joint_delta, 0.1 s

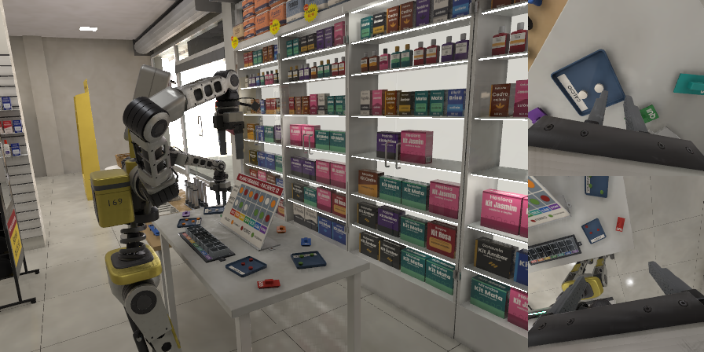R joints 19 137 16 108 -33 105 -155, 249 -318 442, 0 0 -100, 0 -100 0, 110. L joints 93 53 -118 53 -72 71 -153, 518 484 52, 0 0 -100, 51 -86 0, 29. Torso joints 473. Base. Camera -178 -1306 589, 47 86 -20, 87 -48 -5

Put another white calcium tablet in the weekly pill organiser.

L513524499516493507492500 B500500500
